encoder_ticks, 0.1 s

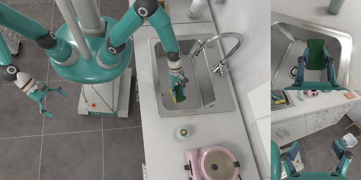R joints -19 7 118 32 31 94, 453 -5 1125, 35 67 -65, 93 -31 18, 96. L joints 72 1 130 85 23 51, 283 565 946, 58 26 -77, 41 -91 0, 39. Torso joints 536. Camera 646 341 1920, -35 -2 -94, -7 100 1
1828,2125,3387,2413,2397,3123,96,2864,2060,3533,3014,2312,2634,39,536

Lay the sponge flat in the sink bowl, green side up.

1827,2125,3387,2413,2397,3123,96,2893,2121,3541,3165,2339,2446,38,536
